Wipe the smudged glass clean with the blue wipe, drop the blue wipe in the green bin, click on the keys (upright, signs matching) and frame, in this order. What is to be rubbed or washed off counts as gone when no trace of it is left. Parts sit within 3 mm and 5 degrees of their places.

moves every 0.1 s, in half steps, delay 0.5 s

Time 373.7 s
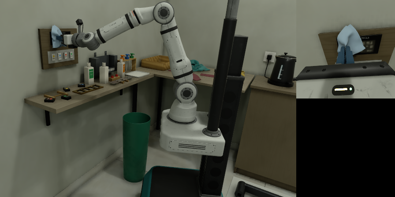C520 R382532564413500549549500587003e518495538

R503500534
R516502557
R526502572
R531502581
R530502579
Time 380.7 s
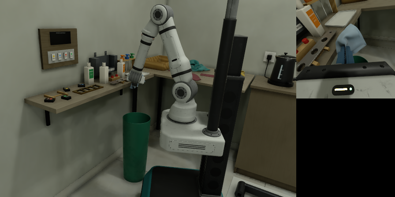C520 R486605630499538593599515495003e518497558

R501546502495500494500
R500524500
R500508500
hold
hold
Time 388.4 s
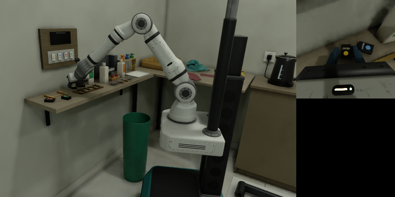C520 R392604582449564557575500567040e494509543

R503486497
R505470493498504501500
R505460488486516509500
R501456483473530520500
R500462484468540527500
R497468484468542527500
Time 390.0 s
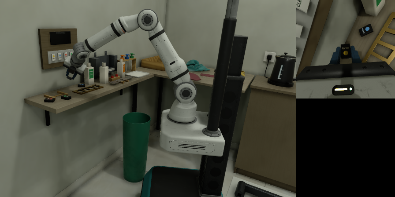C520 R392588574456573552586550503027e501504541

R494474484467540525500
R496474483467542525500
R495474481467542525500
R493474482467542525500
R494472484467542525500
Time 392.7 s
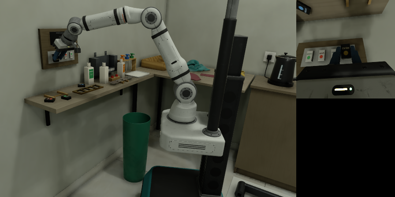C520 R380561560444577531452500413027e505502540

R490500506
R492500506
R490500506
R486502509
R483502511
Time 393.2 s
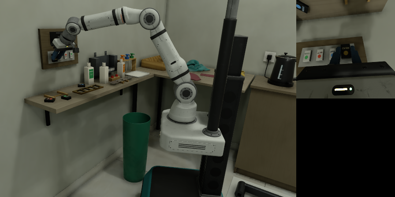C520 R378560560444576531451499413027e503503540

R498502501500500500500
R498502501501500502500
hold
hold
hold
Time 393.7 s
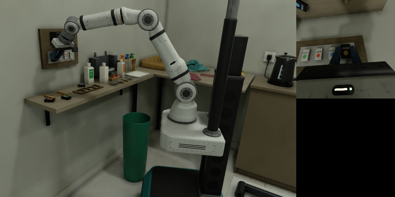C520 R377560561444577530451499413027e501504540

hold
R501502502501500502500
R503502500
hold
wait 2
R500500500
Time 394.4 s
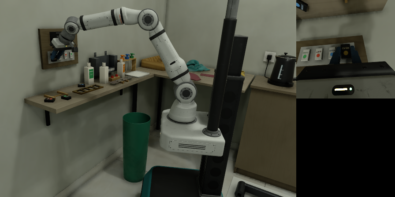C520 R377560561444577531451499413027e501504540

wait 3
R500500500500500500510
R500500500500500500505
hold
hold
R504498499
R512500495
R519500492
R527500485
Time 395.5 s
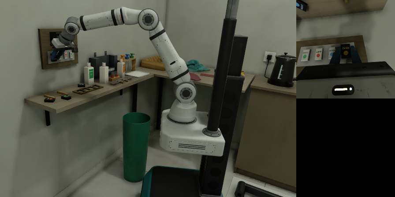C520 R377560561444577531451499413030e502504540

R532510479496498495500
R533536467492496481500
R527562461486494465508
R525578458481492456500
R525580458479492450500
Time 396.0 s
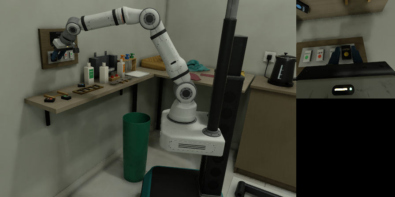C520 R378561560444577531451499413032e504502540

R527578454476492447500
R530576451475492445500
R534570453476492447500
R537566453476492450500
R536564459478492456500
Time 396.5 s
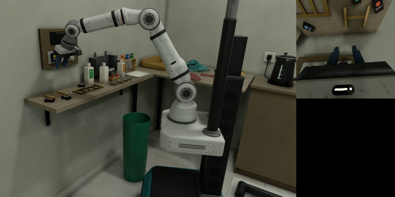C520 R387572551461590521455501411040e501504539

R530554470482494466500
R518536485490496482500
R507520496
R502508499
hold
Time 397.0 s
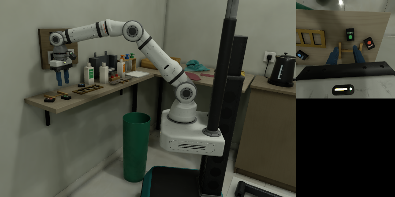C520 R395592538508600499463502407040e482519539

R500500500
hold
R502500499500502500500
R502504496502504499500
R502510493502506499500
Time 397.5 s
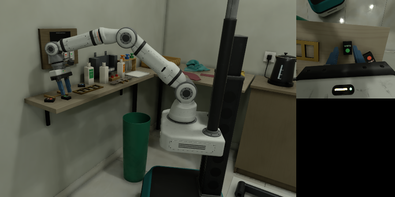C520 R399601534524597491467500406040e476526539

R500516494
R500516497500502500500
R500512497500502500500
R500508497
R500506500
R501502502500500500476
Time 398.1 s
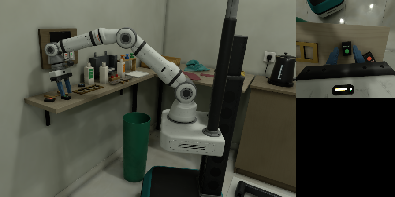C520 R400602533524597491465500406040e476526539

R501500502
hold
hold
hold
hold
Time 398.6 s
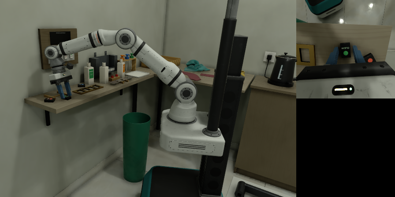C520 R400606533524597491463501407040e475527539

R500494500
R497480500
R496466511504502505500
R496458535515508518500
R497456555527512532500
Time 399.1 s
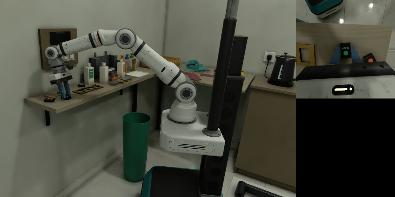C520 R400606533524597491463501407027e475527539

R499462564535514539500
R500468565538512542500
R500468565537508544500
R501462567539506546500
R503458568539504546500
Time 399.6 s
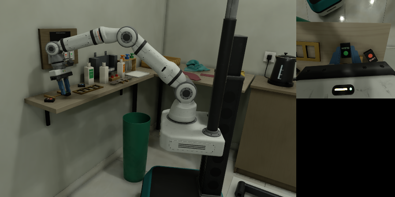C520 R399601535521597493461502408027e479523539

R501454567536500549500
R503448566534496550500
R503444560530494548500
R503446553526492546500
R502450546520490543500
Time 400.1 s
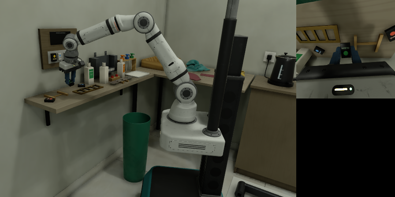C520 R399590554481594528447514416027e498506538

R499454540515490540500
R500456537512490537500
R500458534511490535500
R496456532507490533500
R487456534504490530500
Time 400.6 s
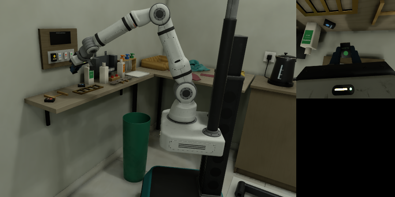C520 R399578570446568550443514419027e515497540

R481464534502492522500
R479480525502496512500
R480494514
R485500507
R493498504
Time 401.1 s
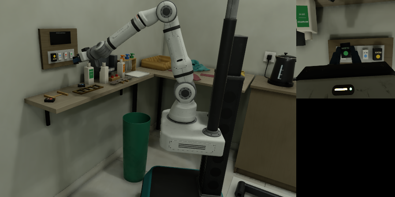C520 R399564581421535550448504415027e523494542

hold
hold
hold
R498500501
R495500504
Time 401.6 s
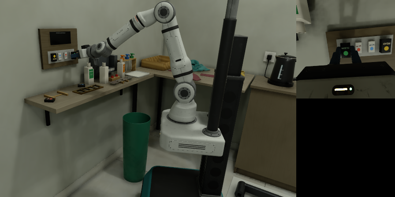C520 R394560587416526547451500413027e521495545

R494498505
R493498504
R491500505
R490500506
R491500505
R491498505
R491498505
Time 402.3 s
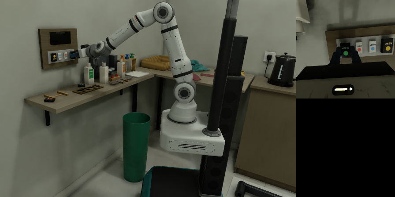C520 R394559588416526547451500413027e520495545

R491498505
R488498507
R485496510
R498500501500500500500
hold
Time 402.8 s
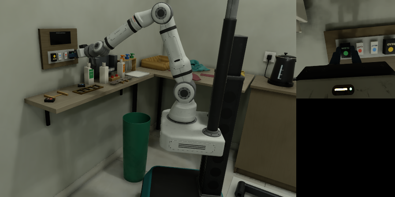C520 R391560589416526547451500413027e518496546

hold
hold
hold
hold
R500496500
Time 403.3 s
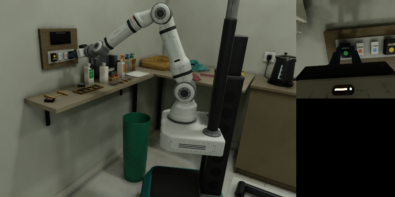C520 R391560589416526548450500413027e517496546

R503496497
R504496499500498500500
hold
hold
R503498500500500500500
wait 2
